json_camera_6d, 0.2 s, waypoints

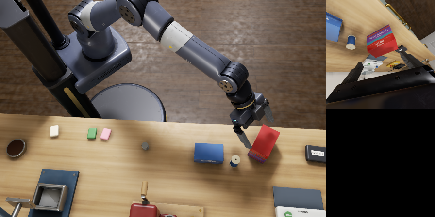R 305 73 841, 51 71 48, 69 -67 27, 110. Camera 934, -8 -46 -88
{"arm": {"position": [0.305, 0.073, 0.841], "rotation": [-0.519, -0.193, 0.833, 0.688, -0.672, 0.273], "gripper": 0.110}}

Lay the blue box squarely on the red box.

{"arm": {"position": [0.276, 0.067, 0.833], "rotation": [-0.422, -0.276, 0.863, 0.797, -0.566, 0.209], "gripper": 0.110}}
